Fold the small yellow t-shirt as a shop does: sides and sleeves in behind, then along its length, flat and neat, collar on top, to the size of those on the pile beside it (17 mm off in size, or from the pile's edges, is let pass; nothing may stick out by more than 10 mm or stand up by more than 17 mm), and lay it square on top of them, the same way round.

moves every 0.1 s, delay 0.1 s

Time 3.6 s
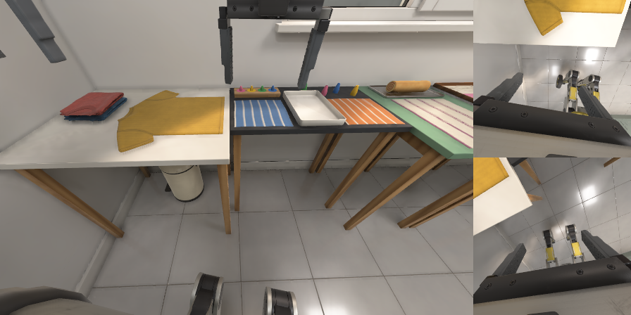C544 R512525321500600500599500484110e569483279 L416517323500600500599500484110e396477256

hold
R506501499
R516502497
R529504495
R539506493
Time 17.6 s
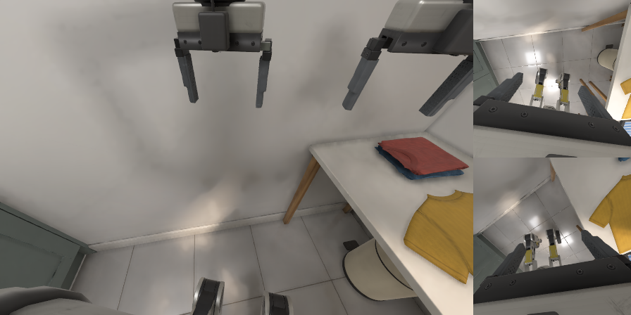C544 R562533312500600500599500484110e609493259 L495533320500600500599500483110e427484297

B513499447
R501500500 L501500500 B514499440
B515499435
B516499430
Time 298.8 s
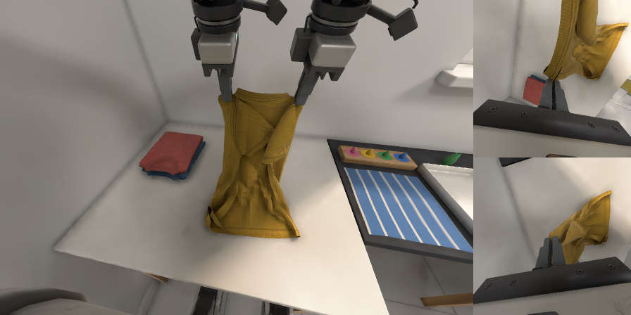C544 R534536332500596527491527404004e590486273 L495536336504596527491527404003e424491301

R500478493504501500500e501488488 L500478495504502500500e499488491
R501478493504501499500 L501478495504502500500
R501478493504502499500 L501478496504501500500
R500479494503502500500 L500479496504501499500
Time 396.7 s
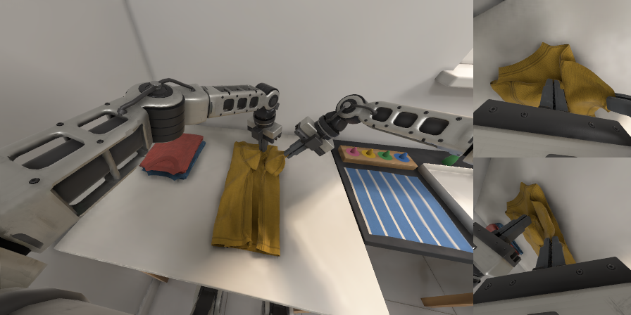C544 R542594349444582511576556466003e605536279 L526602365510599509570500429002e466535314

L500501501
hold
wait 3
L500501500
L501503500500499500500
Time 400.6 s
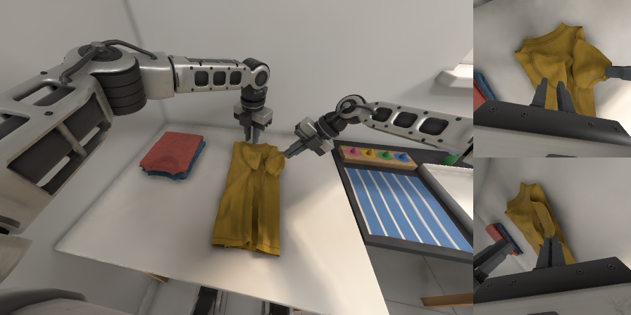C544 R542594349445583511576555466003e605536280 L510586357504600505577500436020e447521316

R496498502499500496500 L474494481498499502500
R494498503499500495500 L475496480498500502500
R494498503499500494500 L476497478497500502500
R493497503499500494500 L477497476
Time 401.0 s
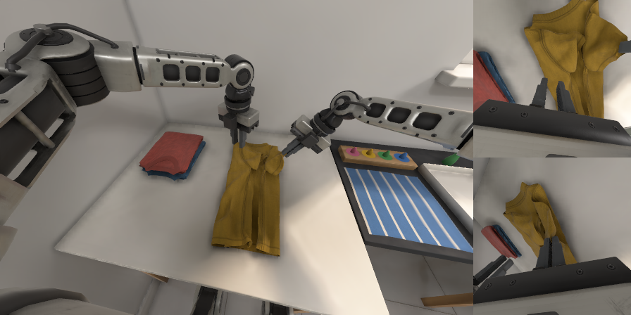C544 R540593350451587509580549466003e602533282 L499584348501600502578500437020e435518314

R493498503499500493500 L478497476498500502500
R492497503499500493500 L479498476498500502500
R493498503498500493500 L480499475497500502500e479494493
R493498503498500493500 L481499475e480493492
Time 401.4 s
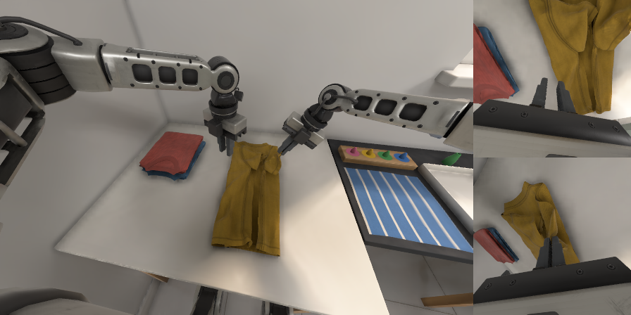C544 R537592351460591508585540465003e596530286 L490583337499600499578500437020e424515312

R492497503499500494500 L483499477498500501500
R493497503499500494500 L484499478498500501500
R494498503499500494500 L486499479498500501500
R495499502499500495500 L487500480
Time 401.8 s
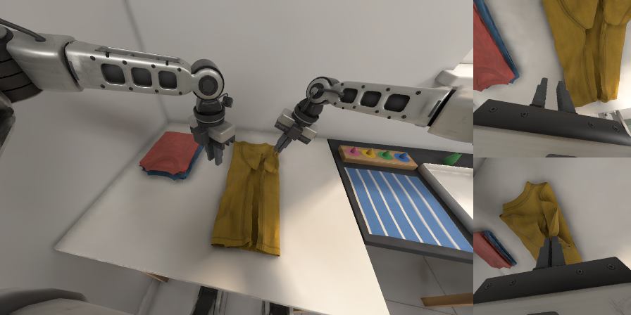C544 R534591352469595506588531464003e591527290 L483582328498600497578500437020e416514308

R497499501499500497500 L491500486499500501500
L496500494
hold
hold
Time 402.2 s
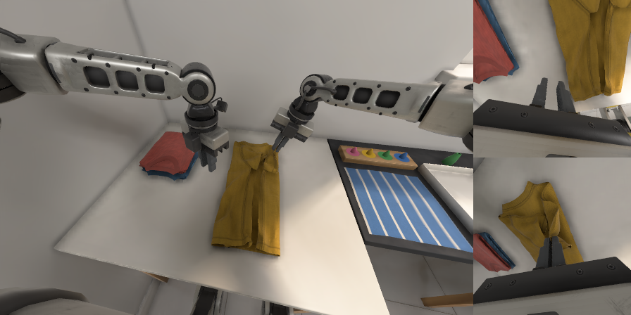C544 R533591352471596505589529464003e589526291 L480582324497600496578500437020e414514307

L500500500
R498500501500500499500
R495500502500501497500
R493501503499501495500
R492501503498501494500
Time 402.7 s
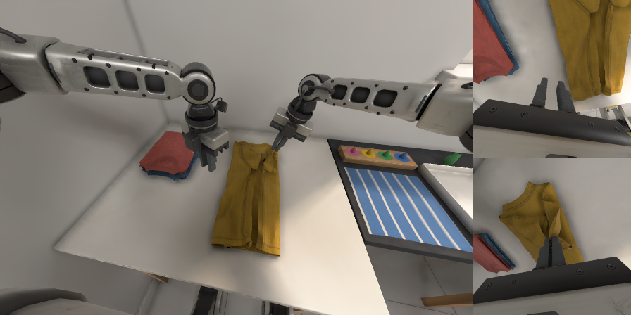C544 R532591353474596505589526463003e586525292 L480582324497600496578500437020e414514307

R491502503498501493500
R490503503499501492500
R489503504499501492500
R489503504498502491500
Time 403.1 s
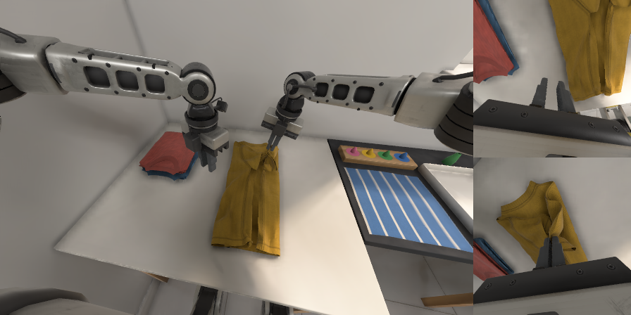C544 R528592354484599503591516461003e576525295 L480582324497600496578500437020e414514307

R489504504498502491500
R489504504498502491500
R489506504498502491500
R489506504499501491500
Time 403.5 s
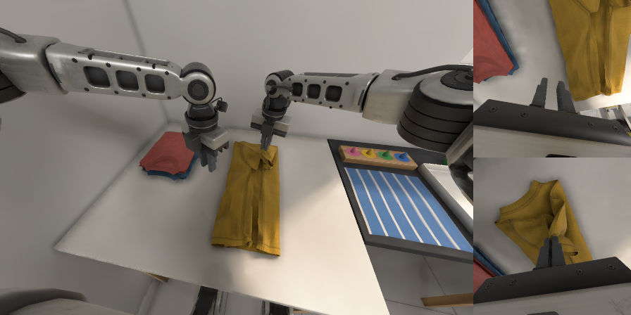C544 R523593356498600500591502458003e563526298 L480582324497600496578500437020e414514307

R490507504499501492500
R491507504499502493500
R492508504499502493500
R492509504499501493500
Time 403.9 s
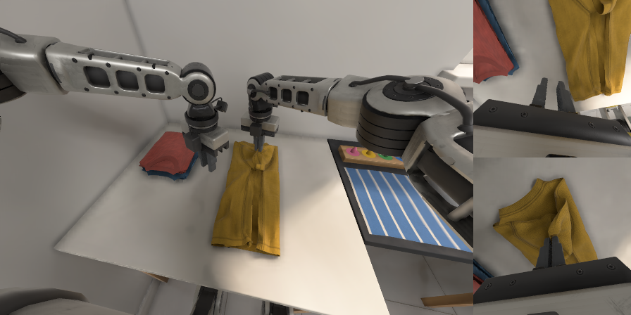C544 R519596358509600498589491456003e549530298 L480582324497600496578500437020e414514307

R490505506501500494500
R490505505501500495500e460521491
R496507500499501496500e466521490
R502509496498502497500e482513494
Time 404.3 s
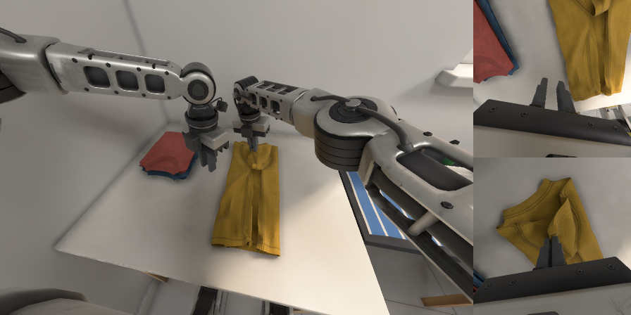C544 R515599360517598498588484456003e534538295 L480582324497600496578500437020e414514307

R502503499e496505498
hold
hold
hold
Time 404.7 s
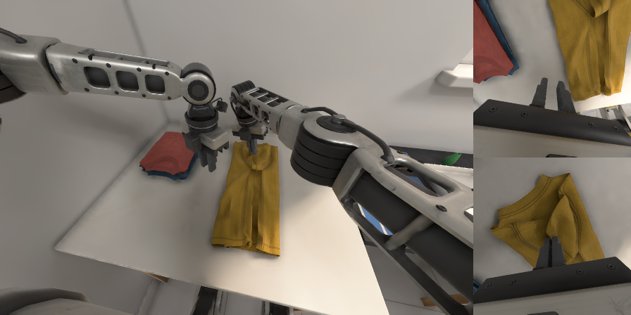C544 R515600359519598497587482455003e533539294 L480582324497600496578500437020e414514307

R499500503502500502500
R498500504504500505500
R499499504506500507500
R498499504506500509500
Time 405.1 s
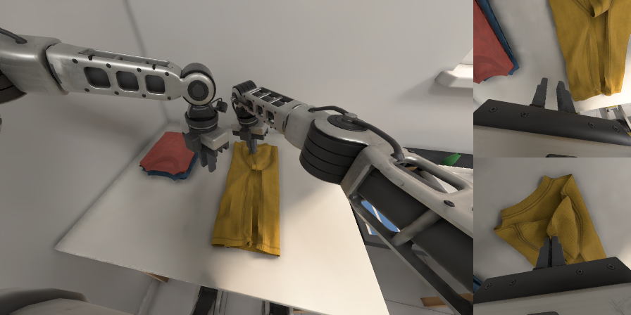C544 R515600360515599501588487454003e544539297 L480582324497600496578500437020e414514307

R497500505507500510500
R496500505508499509500
R496500505507499507500
R495501505505500505500
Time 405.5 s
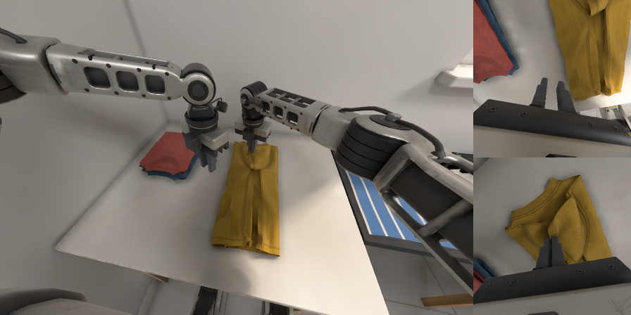C544 R514600362502599512589504454003e556541298 L480582324497600496578500437020e414514307

R495502506504500503500
R497503506503499502500
R497503505503499502500
R496504504503500502500
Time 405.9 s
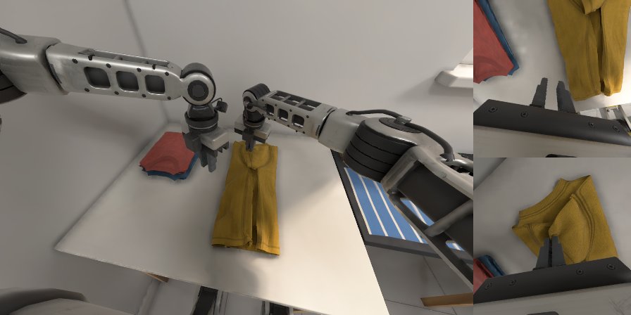C544 R512601364497598517589510455003e557542298 L480582324497600496578500437020e414514307

R496505504503500502500
R496505504503500501500
R497504503503500501500
R498503502503499501500
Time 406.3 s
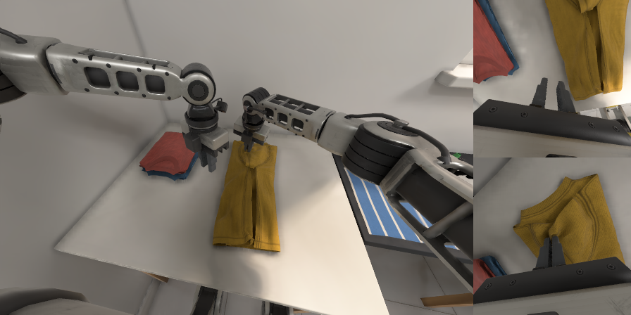C544 R510603366495598521589514456003e557543297 L480582324497600496578500437020e414514307

R499502501
hold
hold
hold
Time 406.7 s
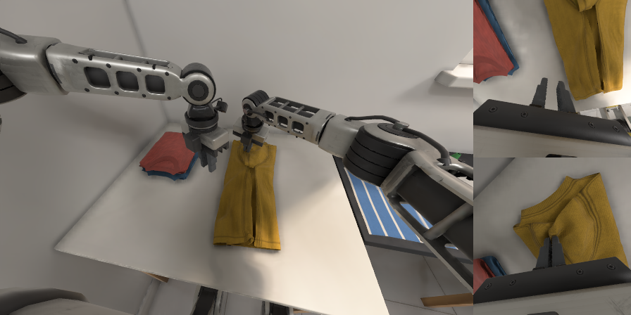C544 R510604366494597523589516457003e558544297 L480582324497600496578500437020e414514307

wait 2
R499501499
R498501498499499499500
R497502497
R497502496499499498500
R497503495499499498500
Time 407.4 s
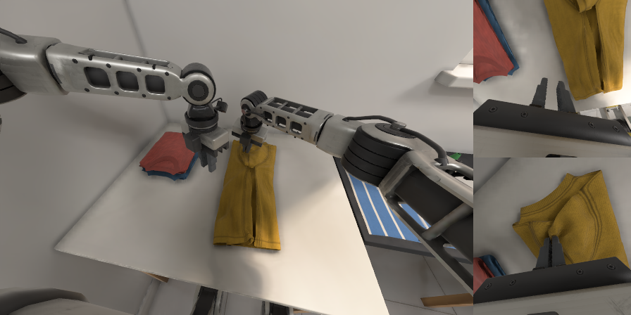C544 R509604365495597522589514458003e557544297 L480582324497600496578500437020e414514307

R497503495499498498500
R497502496
R498502497499499499500
R499501498
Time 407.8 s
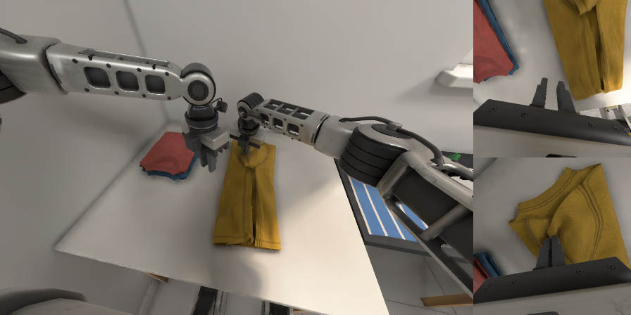C544 R508605363497598521591512459003e556544297 L480582324497600496578500437020e414514307

hold
hold
R500500500
R500500500500500500512
hold
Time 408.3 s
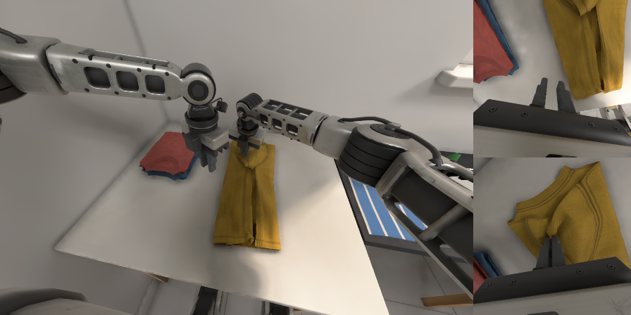C544 R507605363497598521591511460004e556544297 L480582324497600496578500437020e414514307

hold
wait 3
R499500500
R498500500
R496500501501499501500
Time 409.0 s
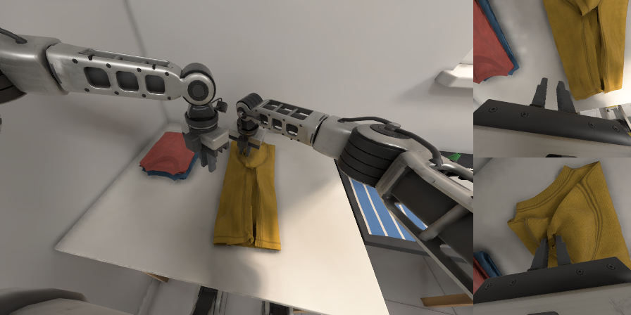C544 R507605363497598521591511460015e555544297 L480582324497600496578500437020e414514307

R495500501
R494499501501500501500
R494499501501500502500
R495498501
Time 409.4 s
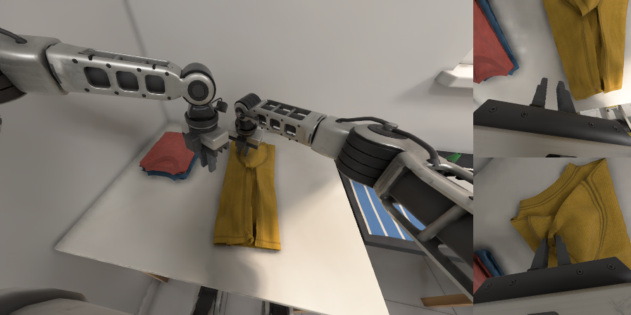C544 R505605363496598522591513460015e555544297 L480582324497600496578500437020e414514307

R495498501501500502500
R495497501501499502500
R497497501501499502500
R498496501
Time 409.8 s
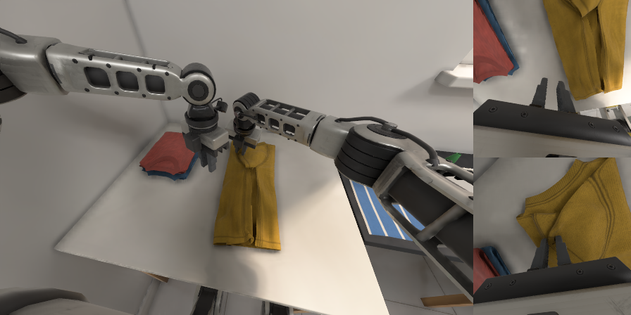C544 R503604364493597523591516461015e555544297 L480582324497600496578500437020e414514307

R498492500501500502500
R498489499
R499487499500500502500
R499486498
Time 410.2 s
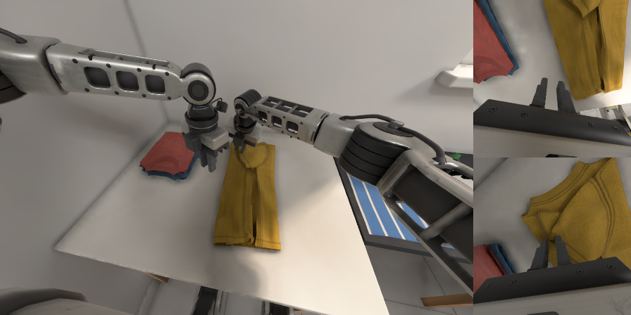C544 R502601364490597524591518462015e557542298 L480582324497600496578500437020e414514307

R503485496499499500500
R506484494497499500500
R512482492496499499500
R518481489496498499500
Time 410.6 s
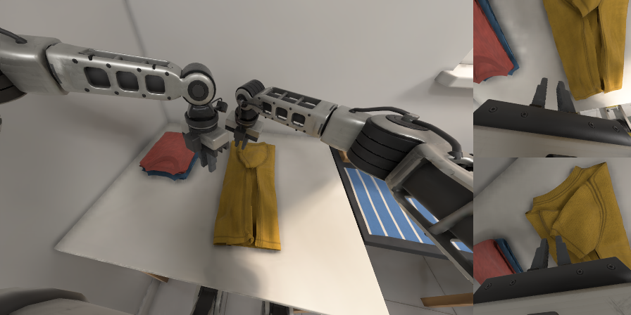C544 R504594362489597521591518462015e560539298 L480582324497600496578500437020e414514307

R523481485496498499500
R527482483496499499500
R528484481496499499500
R529486481496499499500
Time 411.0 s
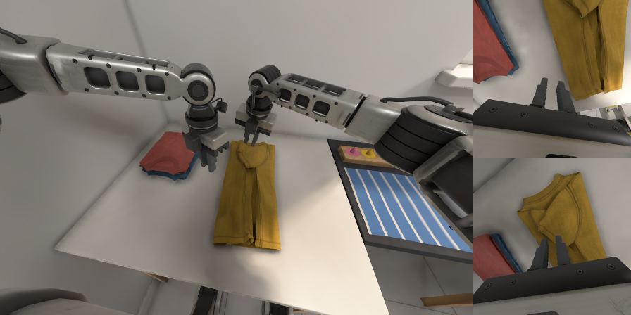C544 R514586355491598516592515463015e573535296 L480582324497600496578500437020e414514307

R528490481496499498500
R527494481496499498500
R525495481496500498500
R525496480496500498500
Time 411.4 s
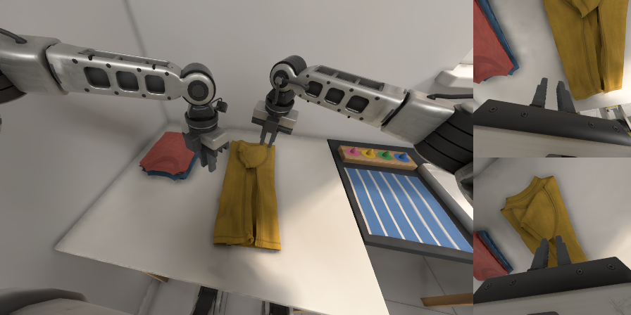C544 R526582347493599511593511464015e585534293 L480582324497600496578500437020e414514307

R525497479496500498500
R525497479496500497500
R524497479497500497500
R524498479497500498500
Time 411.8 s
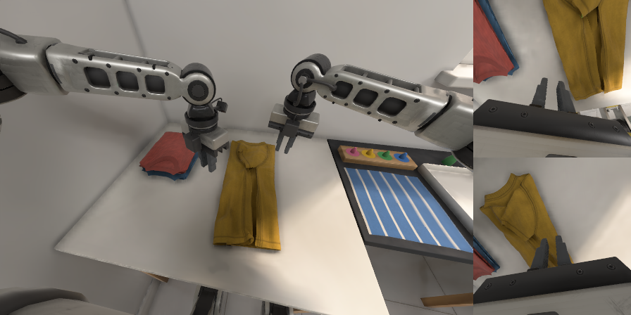C544 R537580338496600506593505463015e594533288 L480582324497600496578500437020e414514307

R523499480497501498500
R521500481497501498500
R518500482497500499500
R516500485497500499500
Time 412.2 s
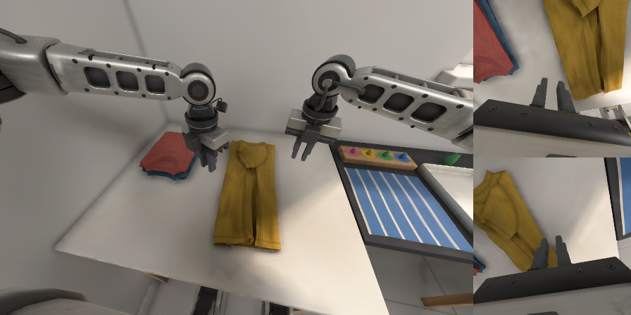C544 R546580330499600502593502463015e603533282 L480582324497600496578500437020e414514307

R510500491
hold
hold
hold
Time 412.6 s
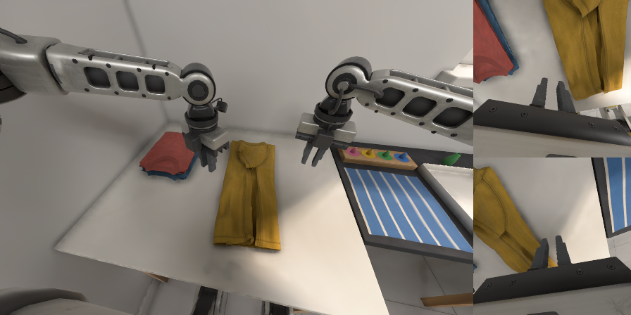C544 R550580327500600500593500463015e605533280 L480582324497600496578500437020e414514307

hold
B499500500
B491500500
B476500500
B460500500
R500498498 B451500500
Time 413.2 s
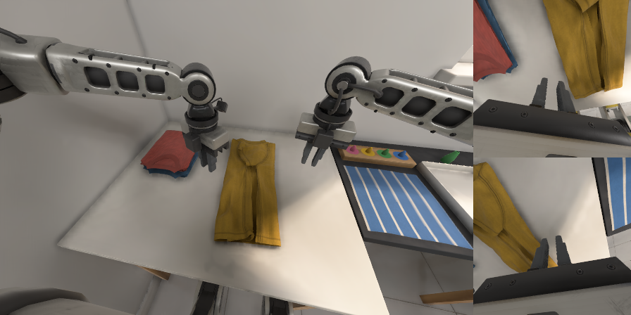C544 R550580326500600499593500463015e604533277 L480582324497600496578500437020e413514304

B449500500
B455500500
B467500500
B485500500
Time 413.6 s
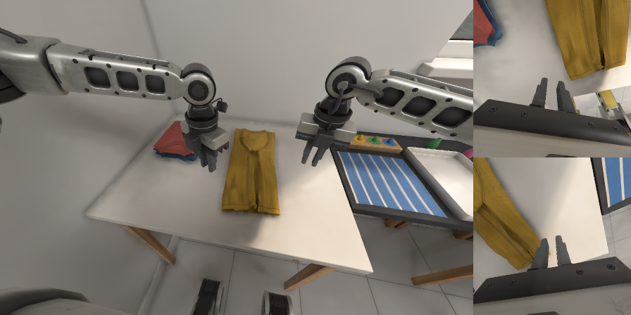C544 R550580327500600500593500463015e604533279 L481582324497600496578500437020e414514306

hold
hold
R498502499500503500517 L501501499500503500512 B499500500
R496502496500507501500 L502502497501505500500
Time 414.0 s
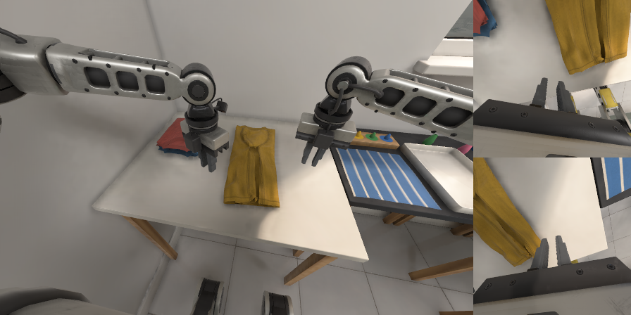C544 R550580326500600500593500462015e604533280 L480582324497600496578500437022e414514307

R494504495500509501500 L504503496501507499500
R494505495501510501500 L504505497501508499500
R493506495501511501500 L504505496501509499500
R493505494500512501500 L505505495502509500500
